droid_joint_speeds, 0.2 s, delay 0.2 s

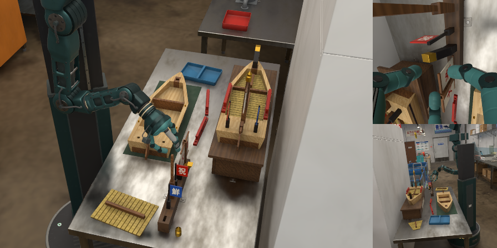R joints -56 -14 130 -18 -57 -140, 293 295 213, 16 44 -88, -88 -34 -33, 44, tips 0 -31 153, 26 15 152, -26 15 152. Torso joints 812. Base. Camera 1438 6 1294, -74 22 -64, 26 96 2

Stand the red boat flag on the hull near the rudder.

[0.26, -0.02, -0.47, 0.41, 0.87, -0.36, 0.70, 0.000, 0.000, 0.000, 0.000, 0.000, 0.000, 0.000, 0.000, 0.000, 0.000, 0.000, 0.000, 0.00]
